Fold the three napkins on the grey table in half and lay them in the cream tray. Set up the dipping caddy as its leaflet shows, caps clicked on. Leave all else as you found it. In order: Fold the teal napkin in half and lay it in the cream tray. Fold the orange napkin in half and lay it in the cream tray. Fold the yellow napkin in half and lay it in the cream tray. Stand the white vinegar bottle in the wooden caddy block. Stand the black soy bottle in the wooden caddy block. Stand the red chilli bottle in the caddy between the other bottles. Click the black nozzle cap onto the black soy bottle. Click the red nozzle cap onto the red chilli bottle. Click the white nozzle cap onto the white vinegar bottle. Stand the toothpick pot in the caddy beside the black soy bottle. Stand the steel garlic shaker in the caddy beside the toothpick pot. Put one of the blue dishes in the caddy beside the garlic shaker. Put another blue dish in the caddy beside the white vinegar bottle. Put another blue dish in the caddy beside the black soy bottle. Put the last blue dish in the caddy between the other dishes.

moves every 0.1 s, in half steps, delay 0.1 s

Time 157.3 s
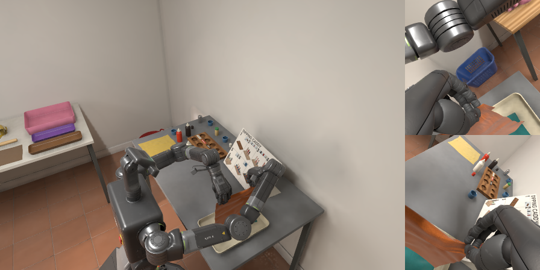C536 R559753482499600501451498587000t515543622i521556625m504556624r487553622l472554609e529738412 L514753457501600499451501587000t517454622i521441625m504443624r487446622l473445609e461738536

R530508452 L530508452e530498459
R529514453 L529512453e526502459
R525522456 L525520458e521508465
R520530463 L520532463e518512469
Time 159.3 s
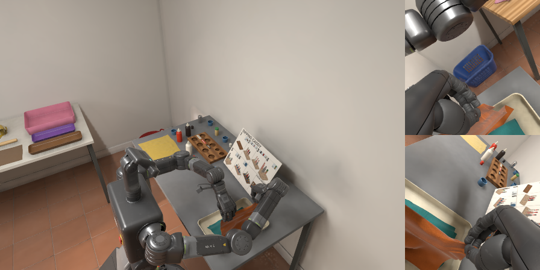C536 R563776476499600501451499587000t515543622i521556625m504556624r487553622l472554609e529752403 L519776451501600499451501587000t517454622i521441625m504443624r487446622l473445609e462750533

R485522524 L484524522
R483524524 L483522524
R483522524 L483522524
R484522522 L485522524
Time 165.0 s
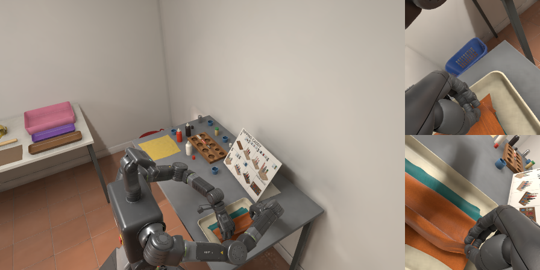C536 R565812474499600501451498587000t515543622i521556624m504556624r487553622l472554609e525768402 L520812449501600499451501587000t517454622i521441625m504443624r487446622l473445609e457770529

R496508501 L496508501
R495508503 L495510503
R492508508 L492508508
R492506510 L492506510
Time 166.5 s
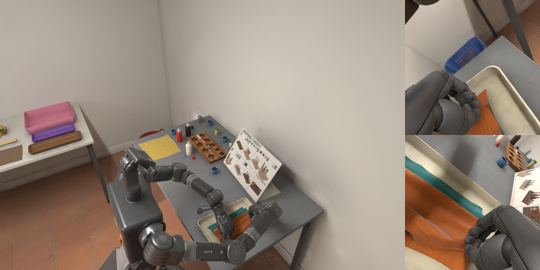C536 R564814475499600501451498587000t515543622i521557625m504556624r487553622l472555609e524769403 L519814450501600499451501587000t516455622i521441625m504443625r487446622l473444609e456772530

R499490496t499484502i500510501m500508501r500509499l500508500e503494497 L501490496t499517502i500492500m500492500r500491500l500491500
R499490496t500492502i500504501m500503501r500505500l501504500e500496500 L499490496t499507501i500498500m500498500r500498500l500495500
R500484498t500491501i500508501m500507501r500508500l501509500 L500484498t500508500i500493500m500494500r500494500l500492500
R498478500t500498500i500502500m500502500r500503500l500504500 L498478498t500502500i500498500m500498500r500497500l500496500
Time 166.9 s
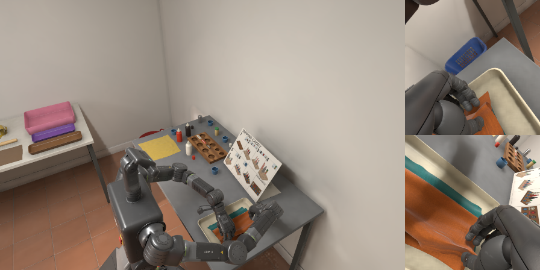C536 R564813474499600501451498587020t515529624i521564625m504564625r487564621l472566609e525768401 L519813449501600499451501587018t515470624i521437625m504437625r487437622l473435609e457771529

R495466503t500493500i500507500m500507500r500507500l500508500 L497466503t500507500i500492500m500492500r500492500l500492500
R492454508t500499500i500501500m500501500r500501500l500501500 L493456508t500503500i500498500m500497500r500497500l500498500
R489444515t500494500i500506500m500506500r500506500l500506500 L489444517t500507500i500493500m500493500r500493500l500493500
R486440519t500494500i500505500m500506500r500506500l500505500 L486438519t500507500i500494500m500494500r500494500l500494500e499466523
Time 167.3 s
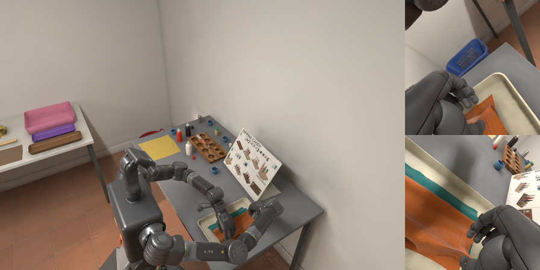C536 R564808475499600501451498587030t515524624i521570625m504570626r487570622l472573609e526767401 L519808450501600499451501587029t515475624i521431625m504431625r487430622l472428610e457769530

R486444521i500505500 L484444522e497468523
R486456519 L488458519e496476519
R490474512l500501500 L490476512
R493484506 L495486505
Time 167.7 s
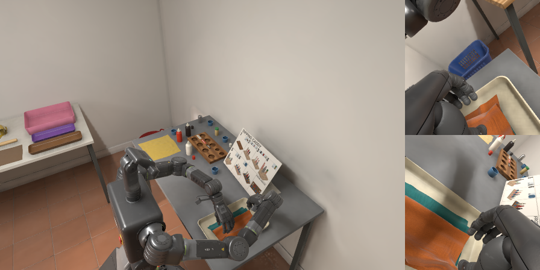C536 R562797479499600501451499587041t515518624i521575626m504576626r487576622l472577609e527762404 L517797454501600499451501587042t515482624i521425625m504425625r487424622l472422610e457763535

hold
L498496500
R498498500
hold
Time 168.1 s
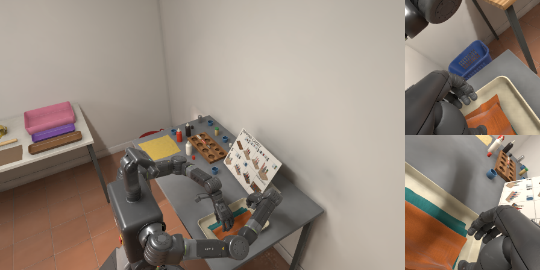C536 R561796479499600501451498587042t515518624i521575626m504576626r487576622l472578609e527762404 L517796454501600499451501587042t515482624i521425625m504425625r487424622l472422610e457762535

hold
hold
R499508496t500501500i500499500m500499500r500499500l500499500 L499508496498500500500t500499500r500501500l500501500
R500518492t500503500i500497500m500496500r500497500l500497500 L501518494498500498500t500495500i500502500m500501500r500503500l500503500
R503532487t500504500i500498500m500498500r500496500l500496500 L502532489496500499500t500498500m500502500l500501500
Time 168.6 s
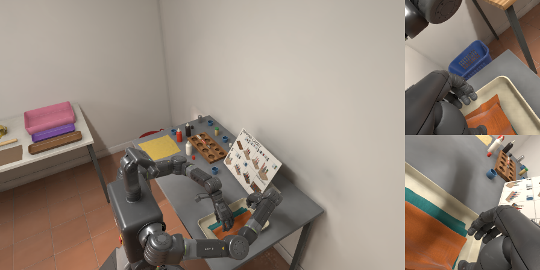C536 R562796479499600501451498587042t515518624i521575626m504576626r487576622l472578609e527762404 L517796454501600499451501587042t515482624i521425625m504425625r487424622l472422610e457763535

R507538484500500498500t501509499i500496499m500498499r500494500l500495500 L506538489495500497500t500498500i500501500m500501500r500504500l500504500
R507544484t500504500i500496500m500496500r500496500 L507544486495500497500t501493499i500504500m500502500
R507542484498500498500i500498500m500498500r500496500l500496500 L507544486497500497500t500497500m500504500r500503500
R505534487t500506499i500496500m500497500 L503536487497500497500i500504500m500504500l500502500
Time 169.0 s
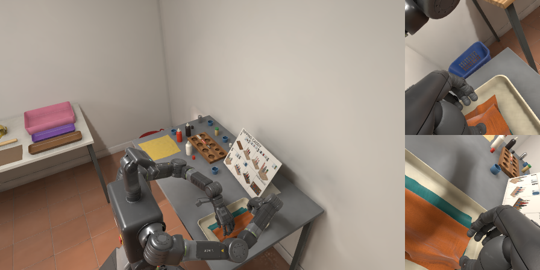C536 R563804477499600501451499587030t516525624i521570625m504572625r487570622l472572609e526766402 L518804452502600496451504587036t515478624i521427625m504426625r487429622l472427610e456767533

R504526489t500501500i500498500m500497500 L502526491497500497500t500498500i500501500m500501500
R501514494t500505499i500497499m500498499 L499514496t500500501i500501500m500501500
Rt500498501i500499500m500498500 Lt500497500i500502500
L498498500t500491498i500505499m500503499
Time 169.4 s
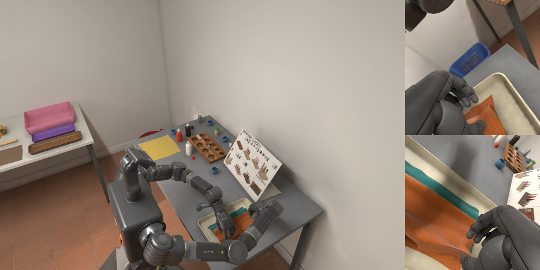C536 R564810474500600500451500587024t515528624i521567625m504568625r487568622l472570609e525768401 L519810450503600494451507587029t515474624i521431625m504429625r487430622l472428610e455771532

Ri500501501 Lt500501500i500499500m500501500
Rt500499500
Li500497501
R496498501
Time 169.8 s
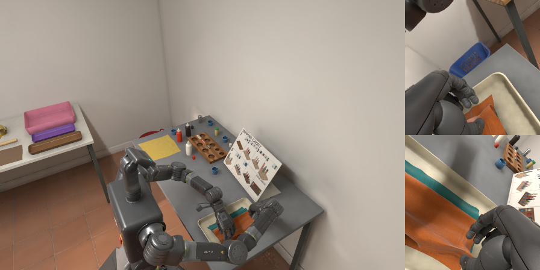C536 R564810474500600500451500587026t515526625i521568626m504567625r487568622l472570609e525768401 L519810450504600494451507587027t515473624i521431625m504431625r487430622l472428610e455771532

hold
R496498501
R496496501
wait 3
R498500500 L498500500
R498504498 L498504500498500498500
R495510497 L495510497
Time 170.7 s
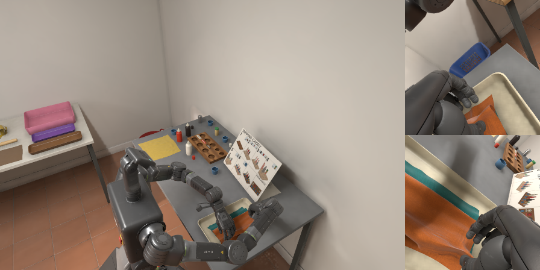C536 R564810474500600500451500587026t515526624i521568626m504567625r487568622l472570609e525768401 L519810450504600494451507587030t515475624i521430626m504431625r487430622l472428610e455772532

R493514497 L495514497495500497500
R493516497502500500500 L495516495495500497500
R495516495 L497518495495500497500
R495516495 L497518495495500497500
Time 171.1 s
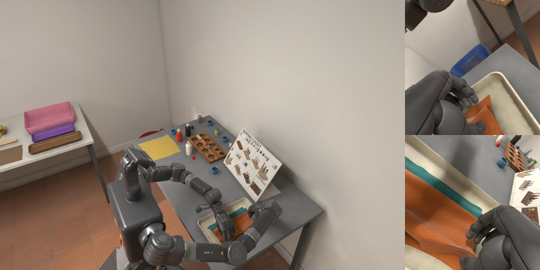C536 R563813474500600500451500587026t515526624i521568626m504567625r487568622l472570609e525769401 L519813449505600492451510587030t515475624i521431626m504431625r487430622l472428610e453774532

R495514495500500502500 L497518495495500497500
R495512497 L497512497
R496508499 L497508497498500498500
hold
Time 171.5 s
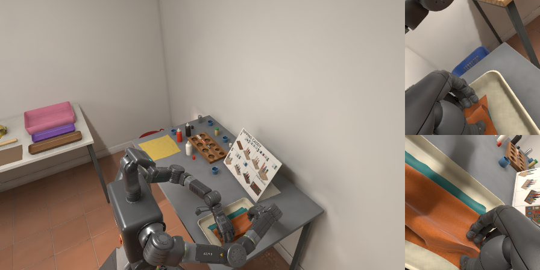C536 R563816473499600501451498587026t515526624i521568626m504567625r487568622l472570609e524771400 L519816448506599489451513586030t515475624i521431626m504431625r487430622l472428610e452777531

hold
R498498498
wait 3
L496498501t500499500i500502500m500501500r500501500l500501500
Rt500501500i500499500r500498500l500498500 L497498503t500495499i500503499r500506500l500506500
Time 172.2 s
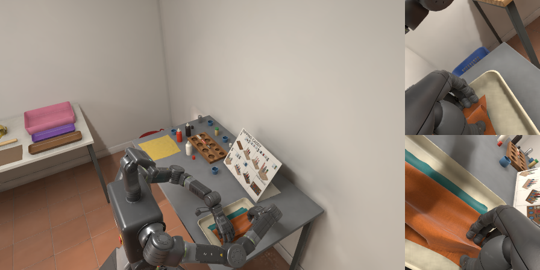C536 R563817473499600501451498587026t515526624i521568626m504567625r487568622l472570609e524771400 L519817447507599488451514586029t515475624i521431626m504431625r487431622l472429610e451777531

Rt500505499i500496499m500499500r500494500l500494500 Lt500498500i500503500r500503500l500502500
Rt500502500i500497500m500498500r500498500l500498500 L495498505t500498500r500504500l500504500
Rt500503500i500498500m500499500r500496500l501495500 L495498505502500502500t500495499i500503500m500501500r500503500l500503500
Rt500506498i500496499m500498499r500497500 L495496505t500497500i500504500m500504500
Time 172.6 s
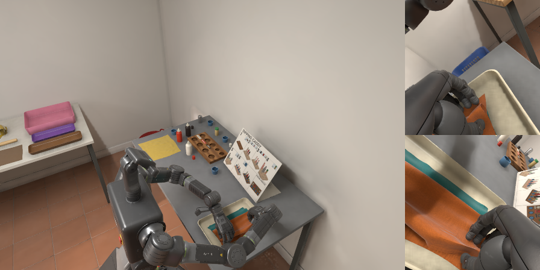C536 R563817473499600501451498587021t515529624i521565626m504566625r487564622l472566609e524771400 L518817448506599489451513586023t515471624i521434625m504432625r487436622l472434610e451777532

Rt499500500i500499500m500499500r500498500l500499500 L497496503t500497500
Rt500503500i500497500m500499500r500497500l500498500 L495498503t500498501i500504500m500504500r500502500l500503500
Rt501506499i500496499m500498500 L495498505t500497500m500504500
Rt501513497i500493498m500496499r500497500l500497500 L495498505502500502500t500496500i500504500m500504500r500504500l500504500
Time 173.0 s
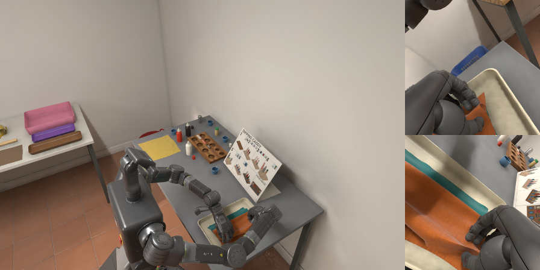C536 R563817473499600501451498587016t515532624i521562625m504565625r487560622l472563609e524771400 L518817449506599489451512586016t515468624i521438625m504436625r487438622l472436610e451777532

Ri500493498m500496499r500498500l500497500 L495496505m500504500
Rt500507498m500496499r500498500 Lm499500500r500505500l501504500
Rt500504499r500498500l500498500 L495498505t500492498i500504499m500501500r500505500l501504500
Ri499496500m500498500r500498500l500498500 Lt501487496i499507498m500503499l500504500
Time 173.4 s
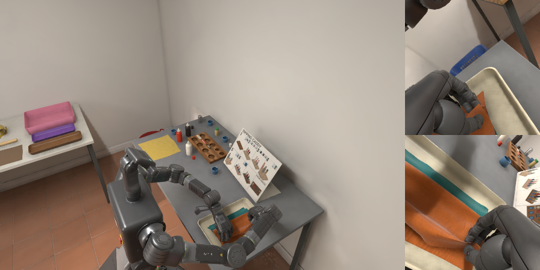C536 R563817473499600501451498587001t516542621i521556624m504560624r487557622l472559609e524771400 L517817450505599490451511587008t516464624i521442625m504439625r487444622l473441610e451776532

Rt500504498i499496499m500498500r500498500l500498500 Lt501488496i499507498
Rt501505498i499495499m500498500r500498500l500498500 L496498501t501492497m500503499r500501500
Rr500498500l500498500 L496498501502500500500t501492497i500506498r500501500l500501500
Rm500498500
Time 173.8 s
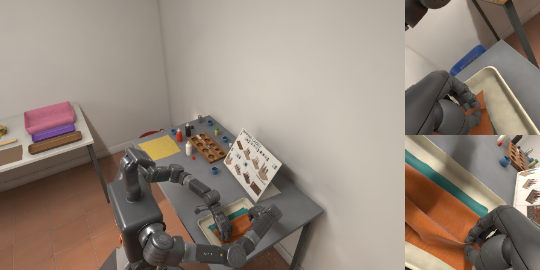C536 R563817473499600501451498587000t515542621i520556624m504558624r487555622l472557609e524771400 L517817450505599490451511587001t515459623i520444625m504442624r487446622l472444610e451776533

Rt501506498i500495498r500499500 Lt501491497m500502500r500501500l500501500
Rr500499500 Li500507498
Rl500499500
Ri500494498 Lt501491497m500502499r500501500l500501500
Lt501490497i499508497m500503499r500502500
Rt501506498 Ll501501500
Rm500499500
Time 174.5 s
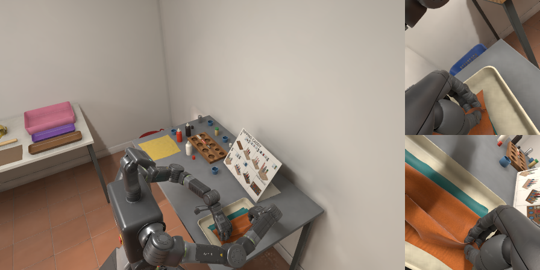C536 R563817473499600501451498587000t516543622i521556625m504556624r487554622l472555609e524771400 L517817450505599491451510587000t515458623i521444625m504444624r487448622l472446610e451776533

Rr500499500 Lt501490496l500501499
hold
R498498500502500500500 L498498500500500502500l500501500
R497500503 L500500500505500505500
R497504503 L500504498511500506500
R497504503 L500506498513500505500
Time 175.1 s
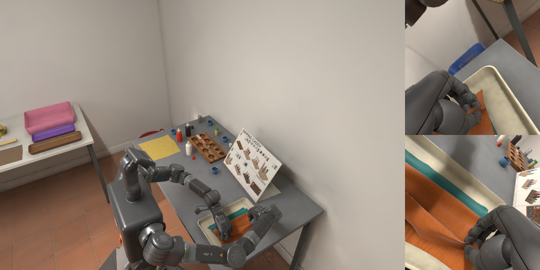C536 R563817473499600502451498587000t516543622i521556625m504556624r487553622l472555609e524772399 L517817450503600493451508587000t515458623i521444625m504444625r487449622l472447609e451776532

R496506501 L498506498511500506500
R496506501 L498506500
R498504498 L498506498l500499500
R501502496t500501500i500497499m500501500r500503500l500502500 L499506496t501497499i500504499m500500499r500497500l500496500
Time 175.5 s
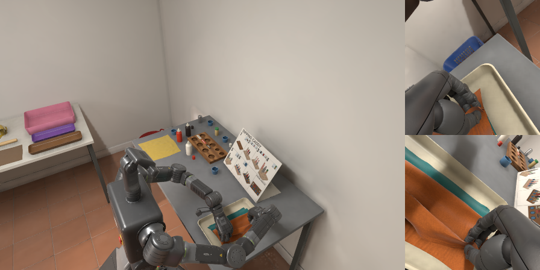C536 R562818473499600502451498587000t516543622i521556625m504556624r487553622l472555609e523772400 L517818450500600500451501587000t515458623i521444625m504444625r487449622l473447609e454774530

R503500493t500493502i500503500m500505501r500508500l500507500 L501502494t500505501i500499500m500497501r500492500l500494500
R503500493t499489503i500506501m500506501r500509500l500508500 L503502495t500511502i500494500m500494501r501492499l500494500
Rt500488502i500507501m500507501r500508500l500507500 L503502495i500495500m500496501r500493500l500494500
R501500496i500507501m500506501l501505500 L501502496t500513501i500493500m500495500r500493500l500493500
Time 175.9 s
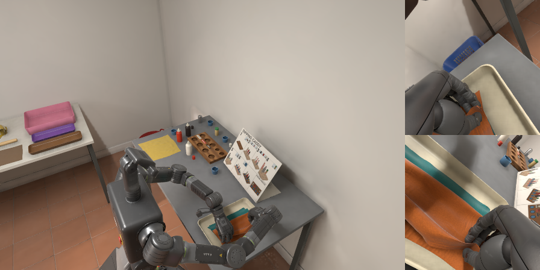C536 R563818472499600502451498587012t515533624i521560625m504561625r487562622l472563609e523772400 L518818449500600500451501587009t515463624i521440625m504439625r488440621l473440609e455774529

R499500496t500496500i500507500m500506501r500503500l501504500 L500502498i500497500m500498500r500496500l500494500
R499500496t500498500i500507500m500506501r500502500 L500502498t500513501i500495500m500495500r500495500l500493500
R500500498t500497500i500507500m500507501r500503500l500503500 L500502498t500511501i500497500
R500500498i500505501 L499502496t500512501i500496500m500495500r500495500l500495500
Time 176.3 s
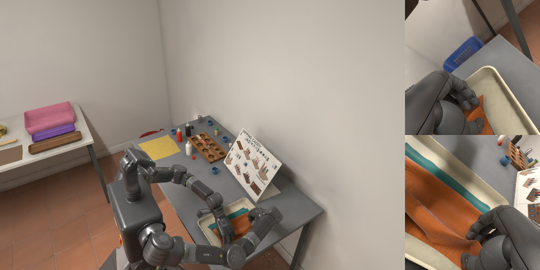C536 R564818472499600502451498587022t515529624i521567625m504566625r487565622l473567609e524772399 L518818448500600500451500587024t515473624i521434625m504435625r487434622l473432609e456774528

R499500496t500496500i500505501m499506501r500503500l500503500 L500502498t500511500i500496500m500496500r500496500l500496500
Rm499505501 L500502498t500510500i500496500m500496500r500496500l500496500
R499500496t500497500i500503500m499505501r500503500l500503500 L500502498t501509500i500496500m500496500r500496500l500496500
Rm500504501 L502502498i500497500
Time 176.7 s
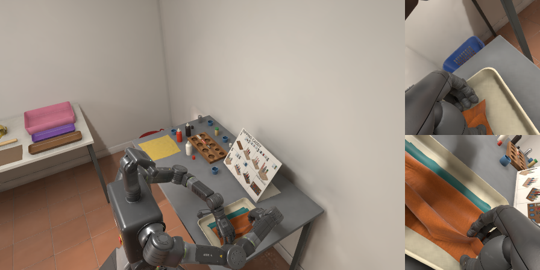C536 R564818471499600502451497587030t515526624i521571626m504570625r487568622l473570609e524772399 L519818447500600500451500587036t514482624i521430625m504430625r487430622l473428609e456774527

R500502498i500501500 L502502498t501506501i500497500m500497500r500496500l500497500
L500502498t501503501
Ri500499500m500501501
Ri500498500 Lt501500500i500499500m500499500
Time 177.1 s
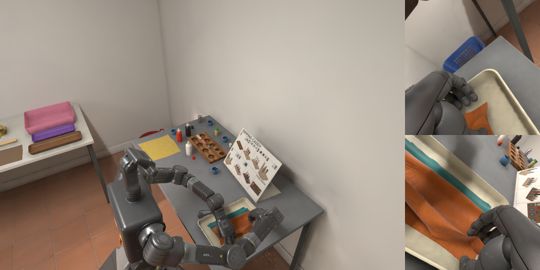C536 R564818471499600503451497587031t515525624i521571626m504571625r487570622l473571609e524772399 L519818446500600500451500587044t515485624i521426625m504426625r487425622l472424609e457774526

Ri500497500m500500501 Lt501499500
Lt501498500
Ri500497500m500500501 Lt501497501
Lt501497501
R498502498 Lt501496501
Rm500499500 Lt501495500
hold
Ri500499499 Lt501495499
Lt501495499
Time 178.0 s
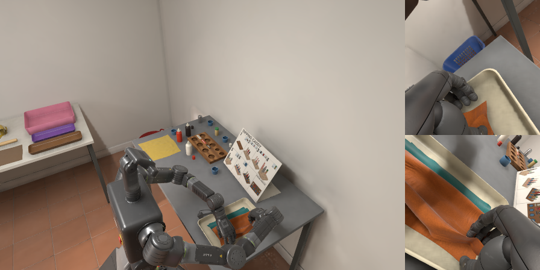C536 R564818471499600503451497587029t515525624i521569626m504570625r487570622l473571609e524772399 L519818447500600500451500587041t515482625i521426625m504426625r487425622l472424609e457774526

L498504498t500496499
Ri500501500
Lt500498500
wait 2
R498498498 L498500500496500499500t500499500
R498494498 L498496500493500495500r500502500l500502500
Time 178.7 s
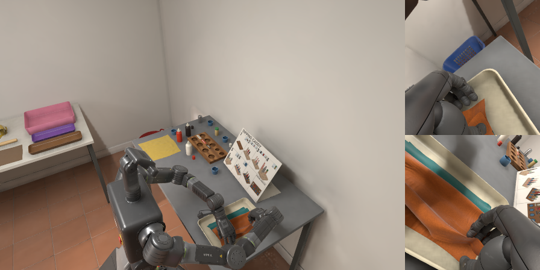C536 R564818471499600503451497587029t515525624i521569625m504570625r487570622l473571609e524772399 L519818446500600500451500587038t515479624i521426625m504426625r487425622l472424609e457774526

R498490500 L497492503488500492500t500496500i500503500m500501500r500506500l500506500
R497488503t500501501i500499501m500498500r500499500l500499500 L495490505486500491500t500499500i500502500m500502500r500502500l500501500
Rt500503499i500499500r500495500l500495500 L493492508489500494500t500499500m500501500r500505500l500504500e482504518
R495492503t500501500i500499500m500497500r500498500l500498500 L493494506t500494499i500503499m500503499r500504500l500503500
